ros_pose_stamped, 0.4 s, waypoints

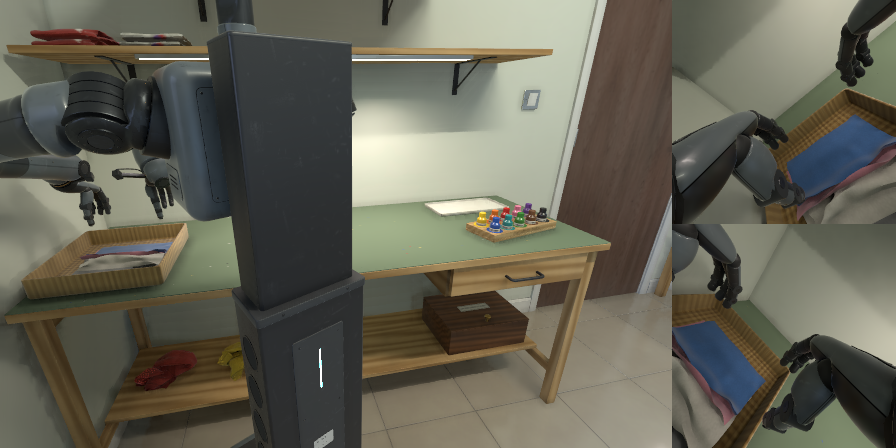R 588 114 163, 7 -3 -100, 98 -20 8, 70, tips 17 4 124, 28 90 125, 6 90 125, -16 90 121. L 660 282 159, 7 -5 -100, -89 45 -8, 68, tips 17 -5 124, 27 -89 125, 6 -89 125, -16 -88 122. Base. Camera -572 245 489, 76 -54 -36, -59 -81 -2
right_pose: {position: {x: 0.5885, y: 0.1139, z: 0.1631}, orientation: {x: 0.773, y: 0.633, z: 0.017, w: 0.036}}
right_gripper: {position: 0.0699}
right_thumb: {thumb_x: 0.0169, thumb_y: 0.0039, thumb_z: 0.1236}
right_index: {index_x: 0.0275, index_y: 0.0902, index_z: 0.1247}
right_middle: {middle_x: 0.0056, middle_y: 0.0903, middle_z: 0.1247}
right_ring: {ring_x: -0.0164, ring_y: 0.0897, ring_z: 0.1211}
left_pose: {position: {x: 0.6597, y: 0.2815, z: 0.1594}, orientation: {x: -0.524, y: 0.851, z: -0.038, w: 0.017}}
left_gripper: {position: 0.0675}
left_thumb: {thumb_x: 0.0169, thumb_y: -0.0053, thumb_z: 0.1236}
left_index: {index_x: 0.0274, index_y: -0.0893, index_z: 0.1252}
left_middle: {middle_x: 0.0056, middle_y: -0.0892, middle_z: 0.1246}
left_ring: {ring_x: -0.0162, ring_y: -0.0879, ring_z: 0.1217}
base: {forward: 0.0000, left: 0.0000, turn_left: 0.000}

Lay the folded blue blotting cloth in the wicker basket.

right_pose: {position: {x: 0.5679, y: 0.0455, z: 0.1914}, orientation: {x: 0.754, y: 0.656, z: 0.013, w: 0.020}}
right_gripper: {position: 0.0960}
right_thumb: {thumb_x: 0.0169, thumb_y: -0.0131, thumb_z: 0.1216}
right_index: {index_x: 0.0286, index_y: 0.1065, index_z: 0.1236}
right_middle: {middle_x: 0.0056, middle_y: 0.1073, middle_z: 0.1247}
right_ring: {ring_x: -0.0184, ring_y: 0.1067, ring_z: 0.1212}
left_pose: {position: {x: 0.6320, y: 0.2413, z: 0.1881}, orientation: {x: -0.550, y: 0.835, z: -0.024, w: 0.010}}
left_gripper: {position: 0.0960}
left_thumb: {thumb_x: 0.0169, thumb_y: 0.0128, thumb_z: 0.1217}
left_index: {index_x: 0.0294, index_y: -0.1059, index_z: 0.1240}
left_middle: {middle_x: 0.0056, middle_y: -0.1062, middle_z: 0.1246}
left_ring: {ring_x: -0.0178, ring_y: -0.1065, ring_z: 0.1214}
